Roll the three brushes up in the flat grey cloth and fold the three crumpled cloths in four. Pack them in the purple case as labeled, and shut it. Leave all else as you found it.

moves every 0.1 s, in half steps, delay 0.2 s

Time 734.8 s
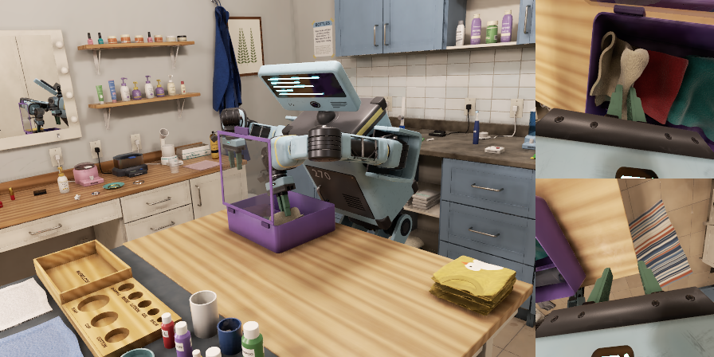C516 R462612690500600500439500580045e471583762 L511636595515591462443539572010e541565551

L485504516498500499500
L487506517
L487508517497500498500
L487510517
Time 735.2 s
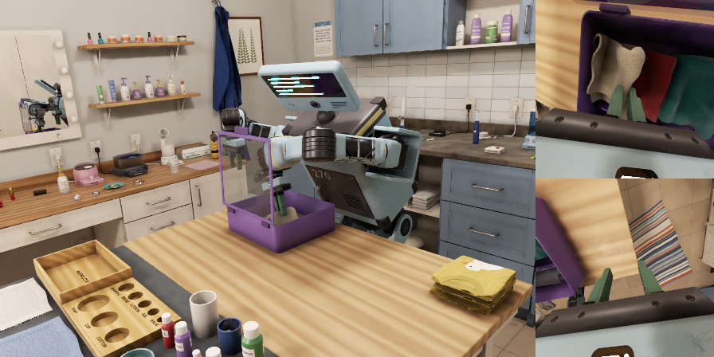C516 R462612690500600500439500580045e471583762 L508637599516591462444540572010e538566556

L487510517
L486510515498502499500
L486510515497502498500
L488512516497500498500
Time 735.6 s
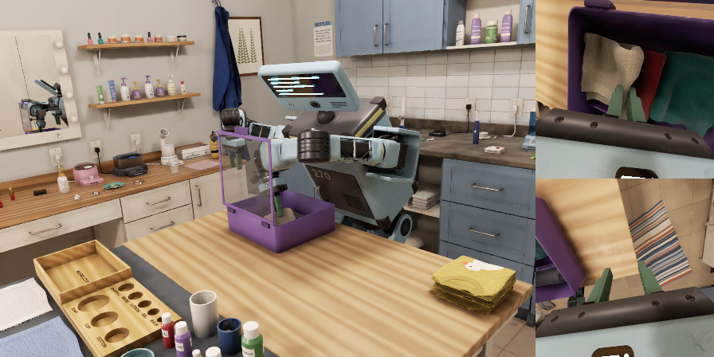C516 R462612690500600500439500580045e471583762 L505639603517590460444542572010e534568560

L488514516497500498500e485506526
L488514516497500498500e487506523
L489514514e488506521
L491512511498500499500
